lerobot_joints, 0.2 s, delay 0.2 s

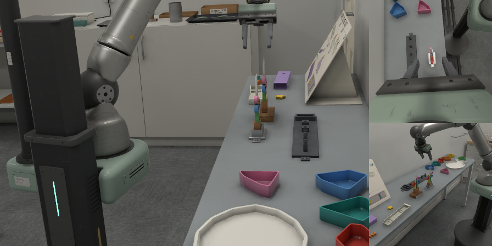R joints 32 33 5 74 -24 100 -38, 437 -313 270, -54 -12 -83, -22 98 0, 60. Torso joints 471. Base. Camera -1138 -810 582, 86 41 -31, 41 -91 -7
{"j1.pos": 32.0, "j2.pos": 32.6, "j3.pos": 5.1, "j4.pos": 74.1, "j5.pos": -24.1, "j6.pos": 100.1, "j7.pos": -38.5, "grip.pos": 54, "t1.pos": 471.2, "forward.pos": 0.0, "left.pos": 0.0, "turn_left.pos": 0.0}

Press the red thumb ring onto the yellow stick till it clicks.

{"done": true}
